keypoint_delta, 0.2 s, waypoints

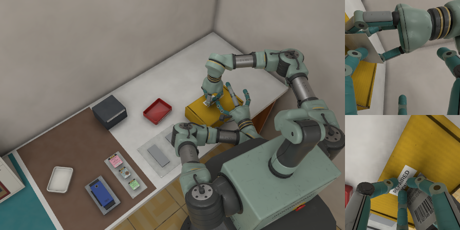R 181 1101 834, 0 100 0, 64 0 -77, 19, tips 0 -17 146, 15 9 146, -15 9 146. L 259 1018 802, -28 -5 96, -31 -94 -13, 133, tips 0 75 146, 64 -38 146, -65 -37 147. Base. Camera 1195, 0 83 56, 100 0 0

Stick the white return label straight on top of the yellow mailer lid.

R500507501497500503505499494t500496502i502500502m498502502 L502494498502505500499497498t500500500i499501501m501500500 B500500500
